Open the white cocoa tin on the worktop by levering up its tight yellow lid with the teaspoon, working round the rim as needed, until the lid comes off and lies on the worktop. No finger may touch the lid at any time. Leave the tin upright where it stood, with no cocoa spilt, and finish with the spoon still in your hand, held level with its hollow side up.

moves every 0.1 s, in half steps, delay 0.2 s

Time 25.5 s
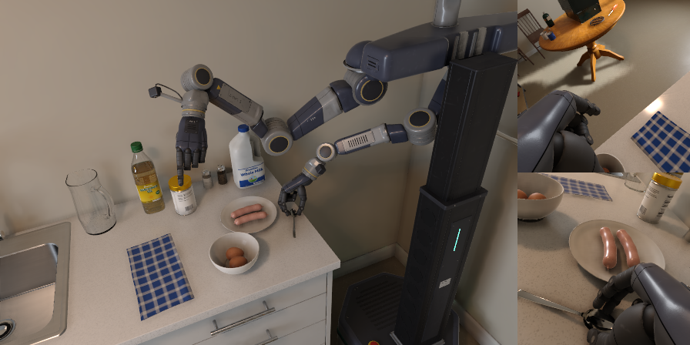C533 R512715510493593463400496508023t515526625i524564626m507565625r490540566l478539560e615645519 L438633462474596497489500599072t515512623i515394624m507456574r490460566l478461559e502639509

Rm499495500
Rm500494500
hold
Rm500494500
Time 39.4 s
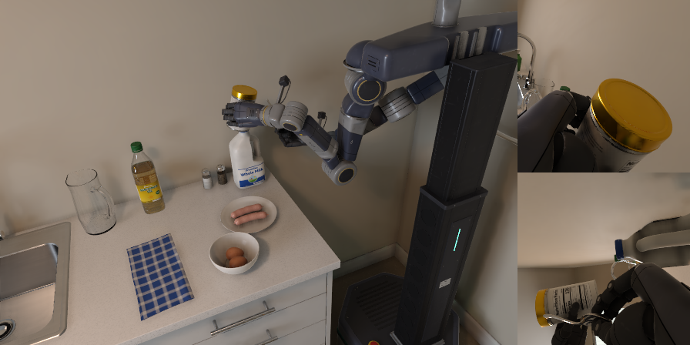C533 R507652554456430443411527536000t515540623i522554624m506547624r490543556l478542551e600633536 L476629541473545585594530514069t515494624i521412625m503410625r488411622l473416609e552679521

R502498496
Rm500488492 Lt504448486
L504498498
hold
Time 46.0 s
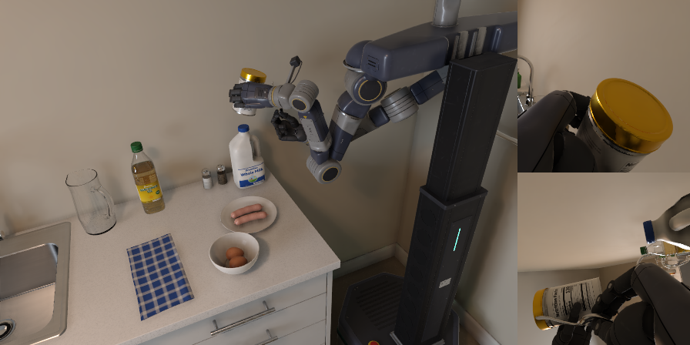C533 R507641549466419453408519534000t515540623i523554624m507548625r490543556l478542551e601631532 L481618541470550581592536512069t514495624i521413625m504411625r488411621l473419609e540676519

R558542526506498494500t497519491m497488491e506516498
R562548530509496493500t498522489i499491496m497486490
R562554534511494491500t498525487i498490495m497485489
R561560538511494491500t499526487i498489495m497484489 L506502496t501450488l500501500
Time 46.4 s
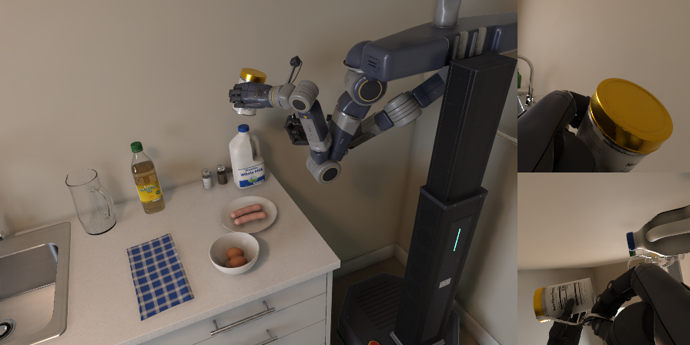C533 R517648553464421450408521534000t515540623i523554624m507548624r490543556l478542551e603634529 L481618541470550581592536512069t514495624i521413625m504411625r488411621l473419609e540676519

R563564543513496489500 L515526483502496498500
R563566541513494489500t498522489i499490496m498485490 L526552468504492494500
R563566541513494489500t496516493i499493498m498488492 L531564460505492492500
R563566541513494487500 L531564458505492492500
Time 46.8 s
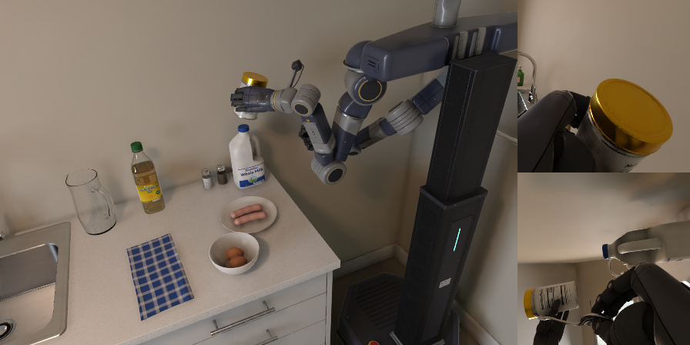C533 R530662562459429442409526532000t516541622i523554624m506548624r490543556l478542551e606643532 L482620540469550581593535514069t513495624i521413625m504410625r488411621l472419609e544677519

R563566543513494487500 L531564460505490490500
R561568542513494489500m498488493 L529566462505492490500
R561568542513494489500 L529566462505492492500t504450488r501506500l500501501
R561566542513494487500 L529564462505492492500
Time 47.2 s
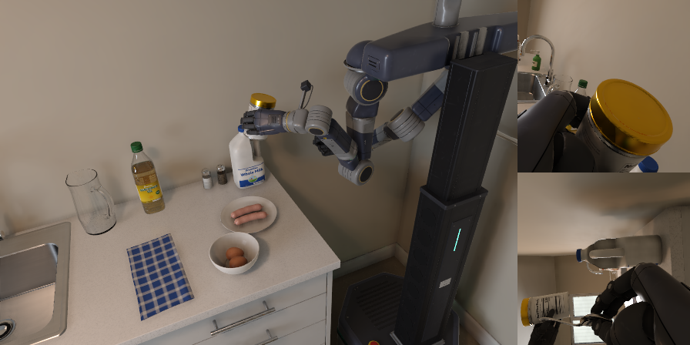C533 R545680572455441433411533531000t515540623i523553625m507548624r490543556l478542551e611654540 L489637530466549580594528522069t513495624i521413625m504410625r488411621l472419609e567682521

R561566540515494487500 L531564460505492490500
R561566540515494487500 L531564460505492490500
R561566542513494487500e530526558 L529564460505490492500t506449487r500506500
R557562538511496489500 L529566462505492492500
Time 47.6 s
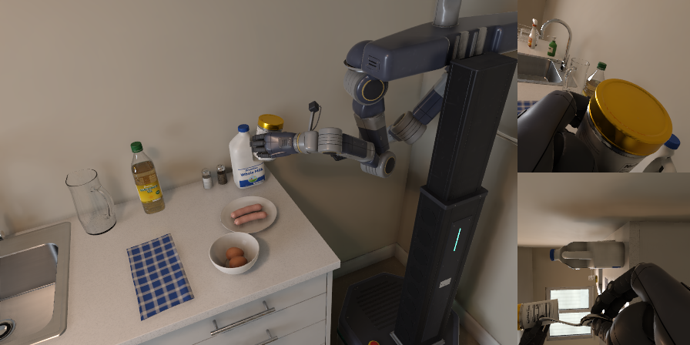C533 R558696581454453425413538530000t515540623i523554625m506547624r490543556l478542551e618663551 L495652522465548580593520529069t513495624i521413625m504410625r488411621l472419610e586679525

R535538522509498493500t497519491i499493496m499487491 L529566462505492492500
R512510505t497517493i499493497m499488492 L529564462503492492500e525486522
R502498498 L529562462503492492500
L527562464505492492500
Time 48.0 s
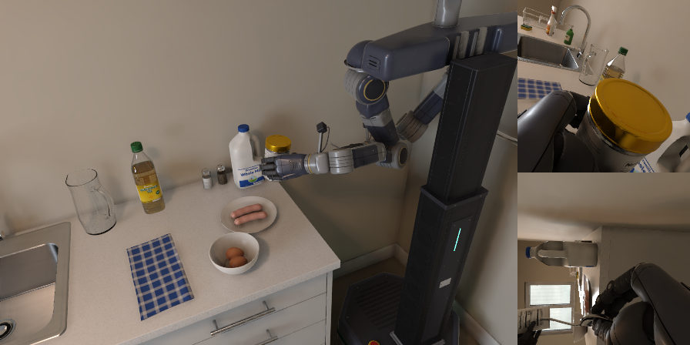C533 R567707588452462421415542531000t515540623i523554624m505547624r490543556l478542551e624668562 L501667514462548579592514536069t514495624i521413625m504411625r488411621l472420610e597675529

L524558468505494492500
L522554473502496494500
L520552479500496496500
L517550481
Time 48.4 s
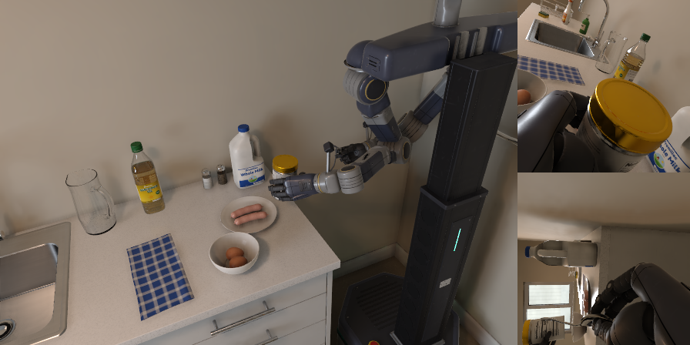C533 R567707588452462421415542531000t515540623i524554625m505547624r490543556l478542551e624668562 L505679507460547579591508541069t514495624i521413625m504411625r488411621l472420610e601673532

L515546485
L513542487
L511540489
L509536493
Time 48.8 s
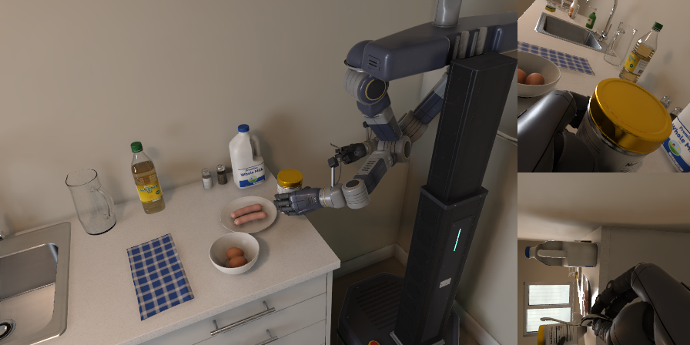C533 R567707588452462421415542531000t515540623i524554625m505547624r490543556l478542551e624668562 L509692503460548578590506543069t514495624i521413625m504411625r488411621l472420610e601673533

L508532495
L508528495
L506524494
L504520496
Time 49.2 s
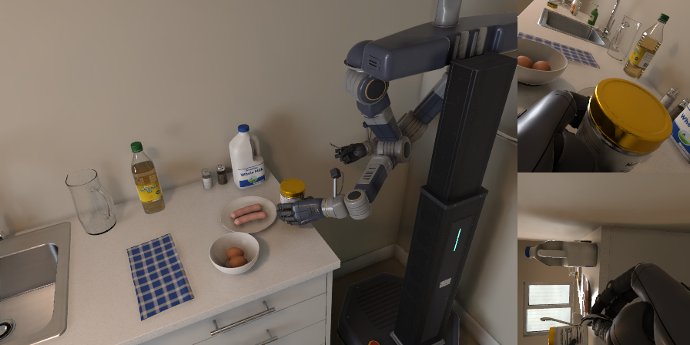C533 R567707588452462421415542531000t515540623i524554625m505547624r490543556l478542551e624668562 L510699502460548578590506543069t514495624i521413625m504411625r488411621l472420610e601673533

L502516498
L502512498
L502506498
hold
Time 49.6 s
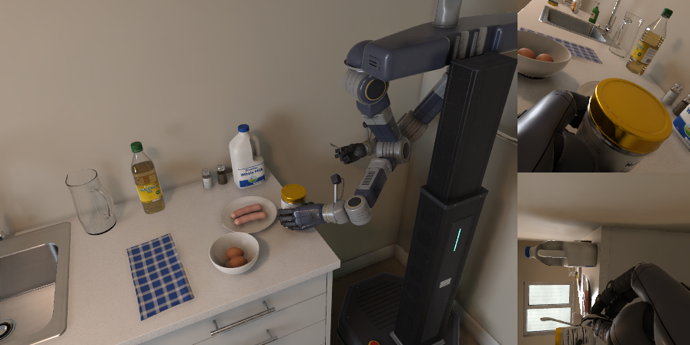C533 R567707588452462421415542531000t515540623i524554625m505547624r490543556l478542551e624668562 L511704501460548578590506543069t514495624i521413625m504411625r488411621l472420610e600673532

hold
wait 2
R500498498
hold
Rt498517492i498492496
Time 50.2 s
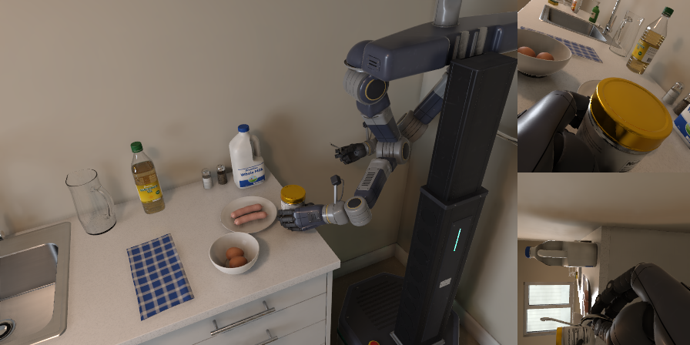C533 R567707588452462421415542531000t515540623i524554625m505547624r490543556l478542551e624668562 L511705501460548578590506542069t515495624i521413625m504411625r488411621l472420610e600674532

hold
hold
L502502498
L502504498502500500500t502461494i499522498m500512499r500505500
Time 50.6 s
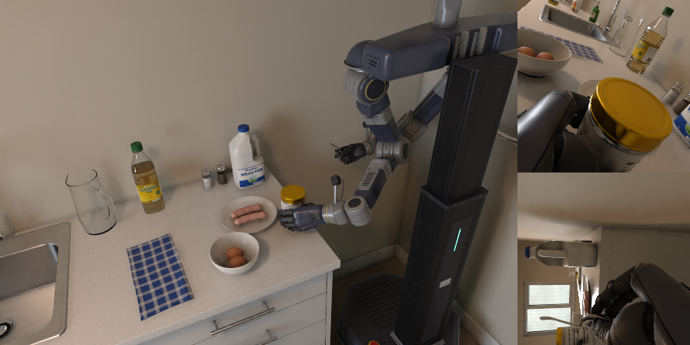C533 R567706588452462421415542531000t515540622i523553624m505547624r490543556l478542551e624668562 L511705501460548578590506542069t515495624i521413625m504411625r488411621l472420610e600674532

Lt500487500i500508500m500504500r500501500
Lt499501500i500499500m500499500r500499500l500499500
Lt498502500i500498500m500498500r500497500l500497500
Lt498502500i500497500m500496500r500496500l500496500
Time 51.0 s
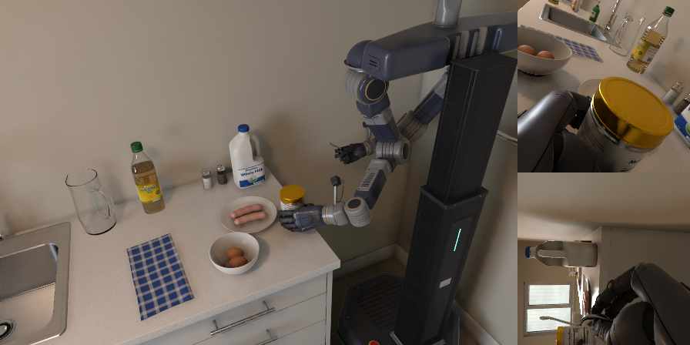C533 R567706588452462421415542531000t515540622i523553624m505547624r490543556l478542551e624668562 L511706501460548578590506543070t517496624i521412625m503411625r488412621l472420610e600674532

Lt499503499i500496500m500496500r500495500
Lt499511499i500488500m500489500r500489500l500486496
Lt500516498i500488499m501487500r500485500l500480493
Lt500512499i500491499
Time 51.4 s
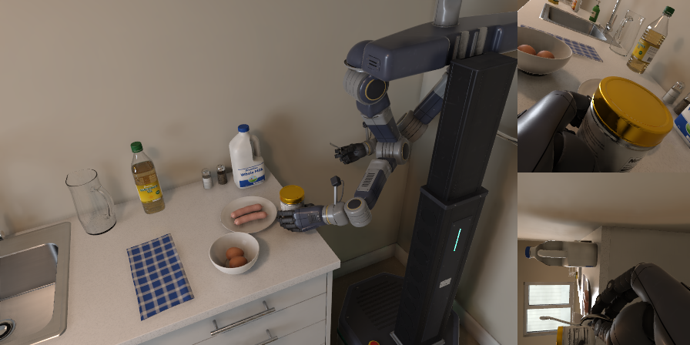C533 R567706588452462421415542531000t515540622i523553624m505547624r490543556l478542551e624668562 L511706501460548578590506543078t516500624i522407625m503406625r488407622l472416610e600674532

Li500495499r500494500
Lt500499500
Ll500499499
hold
